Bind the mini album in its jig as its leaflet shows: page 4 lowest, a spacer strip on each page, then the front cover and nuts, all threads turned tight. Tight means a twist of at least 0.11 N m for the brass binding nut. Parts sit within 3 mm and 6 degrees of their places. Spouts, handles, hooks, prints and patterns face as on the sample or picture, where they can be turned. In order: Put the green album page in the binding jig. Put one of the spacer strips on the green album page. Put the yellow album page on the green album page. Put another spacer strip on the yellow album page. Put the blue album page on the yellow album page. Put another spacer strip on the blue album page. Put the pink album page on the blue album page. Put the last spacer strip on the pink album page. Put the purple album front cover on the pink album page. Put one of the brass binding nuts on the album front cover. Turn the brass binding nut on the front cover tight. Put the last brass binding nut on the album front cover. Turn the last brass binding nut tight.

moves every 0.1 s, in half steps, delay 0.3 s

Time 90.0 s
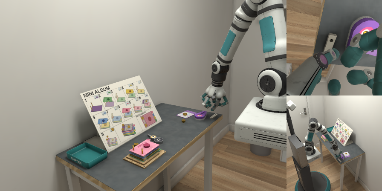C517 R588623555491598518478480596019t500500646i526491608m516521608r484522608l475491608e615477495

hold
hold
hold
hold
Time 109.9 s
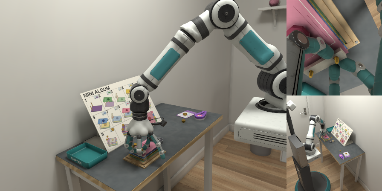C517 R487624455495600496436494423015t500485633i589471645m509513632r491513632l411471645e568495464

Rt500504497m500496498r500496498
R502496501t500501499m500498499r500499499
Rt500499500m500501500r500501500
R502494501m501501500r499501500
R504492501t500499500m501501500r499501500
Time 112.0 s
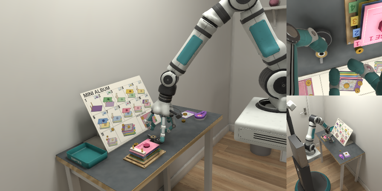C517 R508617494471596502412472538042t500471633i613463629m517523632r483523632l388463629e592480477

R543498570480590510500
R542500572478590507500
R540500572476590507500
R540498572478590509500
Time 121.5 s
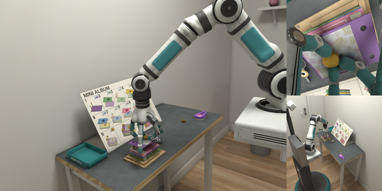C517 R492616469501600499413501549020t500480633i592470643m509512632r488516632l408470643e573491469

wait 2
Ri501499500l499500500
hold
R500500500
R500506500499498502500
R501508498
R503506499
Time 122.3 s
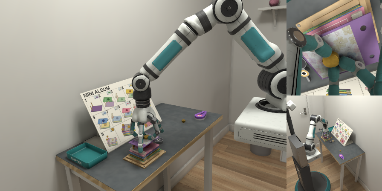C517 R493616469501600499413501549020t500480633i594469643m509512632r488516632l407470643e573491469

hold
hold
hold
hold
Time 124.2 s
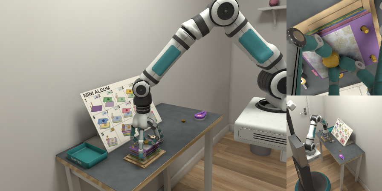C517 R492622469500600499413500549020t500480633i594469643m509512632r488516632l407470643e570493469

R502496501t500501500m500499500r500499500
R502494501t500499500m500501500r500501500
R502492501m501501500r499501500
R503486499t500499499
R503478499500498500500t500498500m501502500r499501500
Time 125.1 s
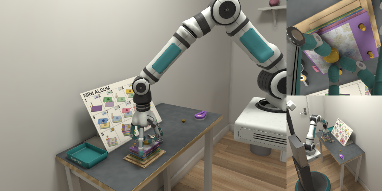C517 R492618469500600499410500544026t500477633i594469643m511514633r487518633l406469643e572491469

R502478501502460501500t500499500i510497492m502503500l491497492
R502490501502474501500l495498495
R503496499500486500500i505499496
Rl498499498
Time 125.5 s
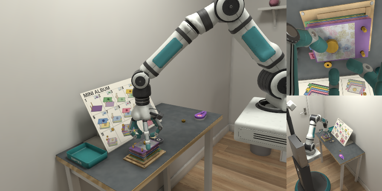C517 R492612469500600500401500513042t500471633i608465633m517523633r483523633l392465633e575489469

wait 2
Rt500498502i498500501m501502502r499502502l499500499
Rt500485511i492502507m509512511r491512511l504501503
Rt500465516i483505512m522530516r478530516l512504508
Rt500448511i477507514m531542511r469542511l517506509
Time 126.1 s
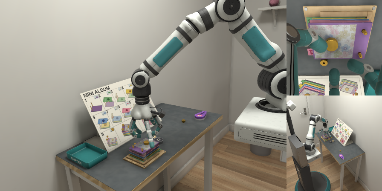C517 R492612469500600500400500507042t500471633i613464629m517523633r483524633l393465634e575489469

Rt500456503i480507511m527537503r473537503l515505507
Rt500474497i488504506
hold
Rt500497499
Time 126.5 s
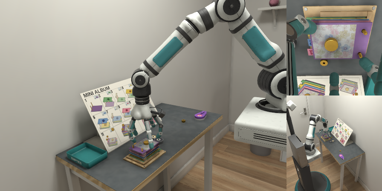C517 R492612469500600500400500507128t500427650i594469643m542558649r458558650l409470645e575489469

hold
hold
R505492504t500507500i496501500m498498500r502497500l503501500
R506484506t500511500i493502500m496495500r504495500l507502500
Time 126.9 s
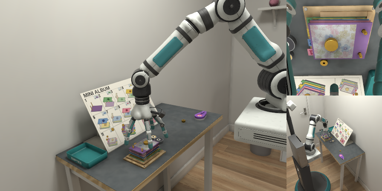C517 R492612469500600500400500507158t500410647i586472646m553572647r447573647l415472647e575489469

R507480509t500511500i491503500m494493500r506492500l509503500
R511480512t500509500i491503500m494492500r506492500l510503500
R518482521501498503500t500506500i490503500m494491500r506492500l510503500
R525482530501496504500t500505499i490503499m494491499r506492499l510503499
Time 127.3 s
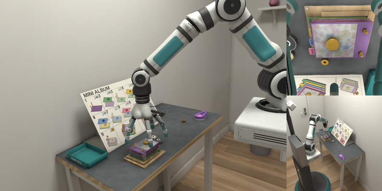C517 R493610470500600500400500507151t500419647i580474647m550568647r450568647l420474647e577488469

R529482538500494506500t500504499i489504499m494492499r505492499l510503499
R531486543501492509500t500505500i489504500m494492500r506492500l510503500
R535492546504490512500t500506500i490504500m494492500r506492500l511504500
R537494551505486515500t500508500i489503500m493491500r506491500l511504500
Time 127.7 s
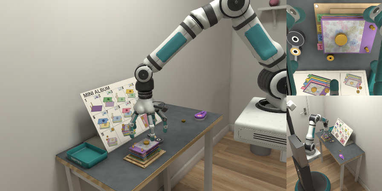C517 R496607475498600500400498505127t500427647i568478646m542557647r458558647l433478647e582485471

R540496555505484515500t500508500i489503500m493490500r507491500l511504500
R540496555507482515500t500509500i489503500m493490500r507491500l511503500
R539498552509482516500t500508500i489504500m493490500r507491500l511503500
R539498552511480517500t500508500i489504500m493490500r507490500l511504500
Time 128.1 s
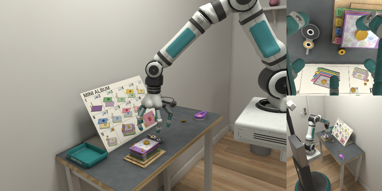C517 R503605486488599502401488496106t500435646i555482646m534548646r465548647l445482646e592480474

R541498553512480513500t500509500i489504500m493491500r507490500l511504500
R540498555514480509500t500510500i489504500m493491500r507490500l511504500
R540500555514480507500t500511500i489504500m493491500r507491500l511503500
R540498555515480505500t500511500i489503500m493490500r507491500l511503500
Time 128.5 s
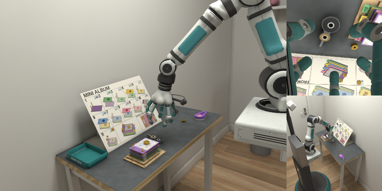C517 R511605497476597506405478480080t500446647i542486646m526536647r473537647l458486646e601477476

R538498554512482502500t500511500i490503500m494491500r507490500l510503500
R538498554511482498500t500511500i495501500m497496500r503495500l505502500
R538500556512482496500t500511500i496501500m498496500r503496499l504502500
R539498556511480493500t500511500i498501500
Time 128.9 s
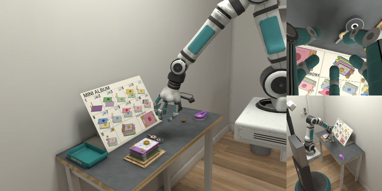C517 R519605509470595511410476464053t500459647i529490647m518525647r481526647l471490647e607475477

R540498555510480491500t500502499i494502498m496494498r504494498l506502498
R538498554508482488500t500501500i499501500m499499500r501499500l501500500
R536498555505482485500t500502500
R536500555503480484500t500504499i498501499m498498499r501498499l503501499
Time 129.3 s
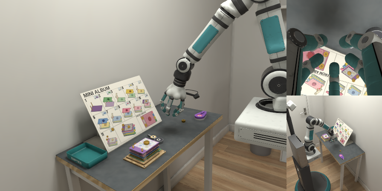C517 R526605521472595514416482449036t500473647i524492647m515520647r485521646l476492647e609475478

R536504555500480483500t500501500i501499500m501501500r499501500l499500500
R536506553498480482500t500501500i499500500m500500499r500499500l501500500
R533510550495482483500i502499501m501502501r499502501l498499501
R531518545495482483500
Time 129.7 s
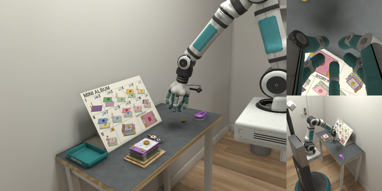C517 R534605533479597514423493437031t500475646i522493646m513518646r486519646l478493646e608476482

R526526539495484485500
R524532534494486487500
R520536528493488489500
R514540520493490491500
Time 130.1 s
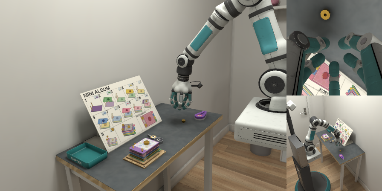C517 R541609543490599508432499427033t500475646i523492646m514520647r486520646l477492647e603478490

R511542512494494494500
R507540509496496494500
R506534506
R505526504499498497500
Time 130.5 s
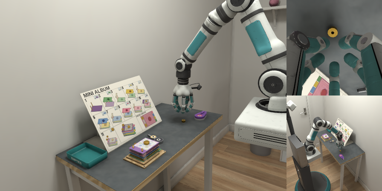C517 R544617549498600502438500421034t500475646i524492646m514520647r486520647l477492647e597483498

R504520501
R502516501
hold
hold
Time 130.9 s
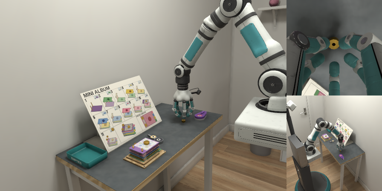C517 R545624550501600500440500420034t500475646i524492646m514520647r486520647l477492647e593486502

hold
hold
hold
R501500498
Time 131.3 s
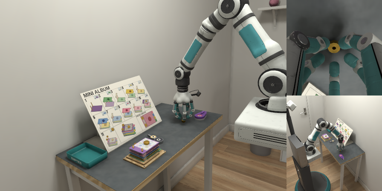C517 R545626550501600500440500420034t500475646i524492646m514520647r486520647l477492647e593487503

hold
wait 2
R504508501
R504518501499500502500
R504524501
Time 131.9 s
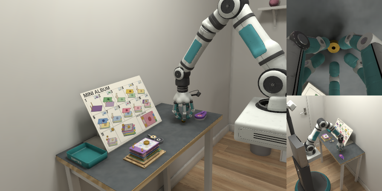C517 R545626550501600500440500420034t500475646i524492646m514520647r486520647l477492647e592487503

R502522501
hold
hold
R503498499
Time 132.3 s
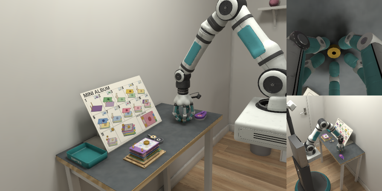C517 R545631550500600499440499420034t500475646i524492646m514520647r486520647l477492647e591489505

hold
Rt500501500i499501500m499498500r501499500l502501500
Rt500504500i496502500m497495500r503496500l505502500
hold
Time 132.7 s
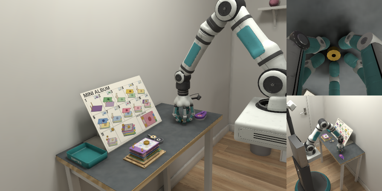C517 R545631550500600500440500420033t500475646i524492647m514520647r486520647l477492647e590489505

Rt500504501i495501500m496495500r503496500l505502500
Rt500504501i495501500m496495500r503496500l505502500
Rt500505500i495501500m496495499r503496500l505501500
Rt500506500i495502500m499499499r503495500l501500500
Ri495502500r503495500
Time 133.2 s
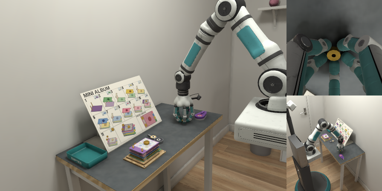C517 R545631550500600500440500420022t500480647i519494647m511514647r489516647l482495647e590489505

Rt500503498i497501498m497496497r502497498l505502497
Rt500506496i492502495m493490495r505493494l511503495
Rt500509494i487503492m490487492r509488491l516505492
Rt500510494i486504492m490487492r509488491l516505492
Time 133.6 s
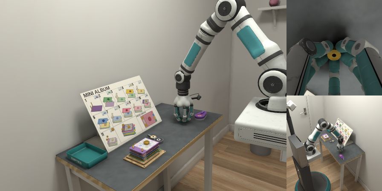C517 R545631550500600500440500420017t500483647i516495647m510514647r490513648l483495647e590489505

hold
Ri486503492
Rm490489492
hold
hold
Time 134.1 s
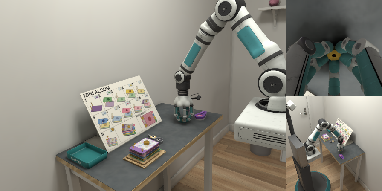C517 R545631550500600500440500420015t500484646i515496646m510512647r491512646l484495647e590489505

R502484501
R501468498502498501500
R496446492503494503500
R490430481505490504500
R475426463509478510500
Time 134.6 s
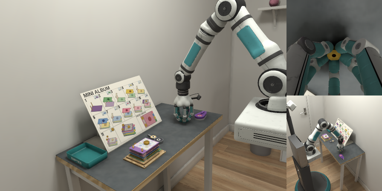C517 R545629550500600500440500420015t500484646i515496646m509512647r491512646l484495647e592487504

R461434444512464513500
R450456427517450517500
R440480417521440518500
R438494412521434518500i486502492r510490492l515505491
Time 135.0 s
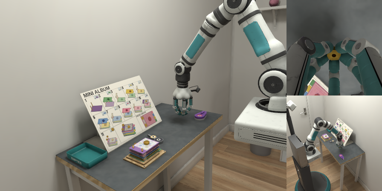C517 R541615544494600505451501413015t500484646i515496646m509512647r491512646l484495647e600480492

R436498411520434516500
R436500411518434510500
R434500411515432505500
R434500411515432501500
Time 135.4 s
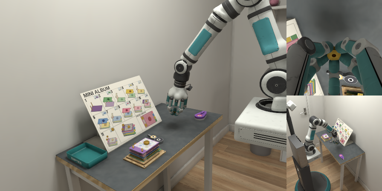C517 R527611526477596514493512401015t500484646i515495646m509512647r491513646l484495647e602477482

R432498410512432496500m489490492r509489492
R432498410510432489500
R431498412508432484500
R431498414505432479500
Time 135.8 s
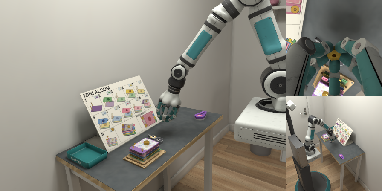C517 R513611507469594512541524412015t500484646i515495646m510512647r491513646l484495647e598478478

R431498414503434473500
R430498411502438471500
R431498412502446471500
R437498420500460477500
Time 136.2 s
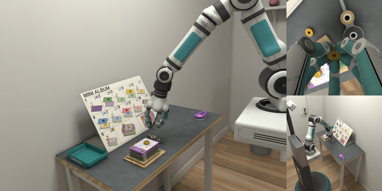C517 R498611487479598504581520445015t500484646i515495646m509512647r491513646l484495647e585483474

R448500431499476485500
R462502451498488493500
R477502469
R490500486
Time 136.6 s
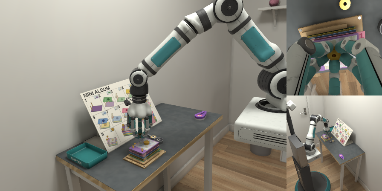C517 R484611469498600501597502477015t500484646i515495646m509512647r491513646l484495647e570493468

R498498495
hold
hold
R504504501500500500500
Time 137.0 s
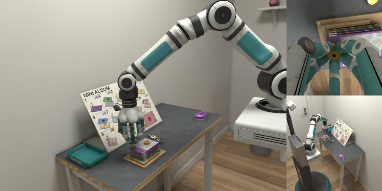C517 R479612463500600500598500481015t500484646i515495646m509512647r491513646l484495647e567496466

R502508501
R502508501
R502506501
R504508501t500509495m488490492
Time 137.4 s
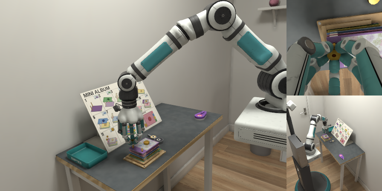C517 R479613463500600500598500481015t500484646i515495646m509512647r491513646l484495647e566497466

R504508501
R502504501
hold
hold
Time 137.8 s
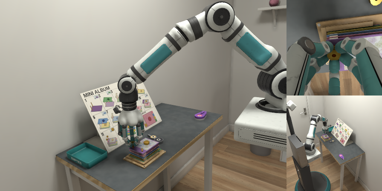C517 R479616463500600500598500481015t500484646i515495646m509512647r491513646l484495647e565497466

R502500501
R502504501
R504506501
R504506501
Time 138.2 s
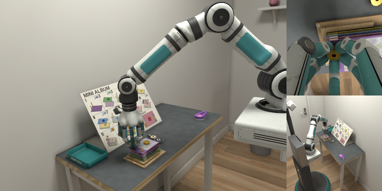C517 R479616463500600500598500481015t500484646i515495646m509513647r491513646l484495647e565498466

hold
hold
R502498501500520500500
R502498501500542500500
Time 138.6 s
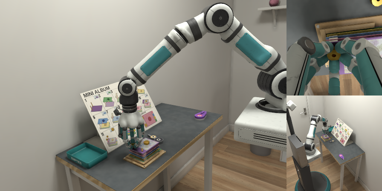C517 R479617463500600500598500481015t500484646i515495646m509513647r491512646l484495647e564498466

R503498499500570500500
R503498499500594500500
R503500499500604500500
R503500499502606501500
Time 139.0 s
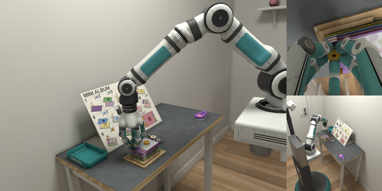C517 R479617463500600500588500452015t500484646i515495646m509512647r491512646l484495647e564498466

R504498501502606501500
R504498501499606502500
R502500501499606502500i486501492r510490492l516504491
R503498499500606500500
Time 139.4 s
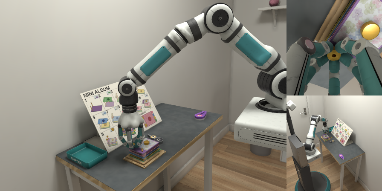C517 R479617463500600501529501404015t500484646i515495646m509512647r491512646l484495647e564498466

R503498499500606500500
R503500499500606500500
R502498501500606500500
R502498501500606500500
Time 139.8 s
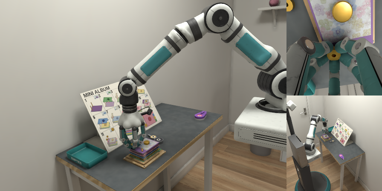C517 R479618463500600501452500412015t500484646i515495646m509512647r491513646l484495647e564498466

R502500501499606502500
R502500501499606502500
R503498499500608500500
R503500499500608500500
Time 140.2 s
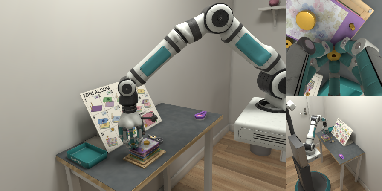C517 R479618463500600501404500472015t500484646i515495646m509512647r491513646l484495647e564498466

R502500501499606502500
R504498501499606502500
R504498501500606500500
R502500501500606500500
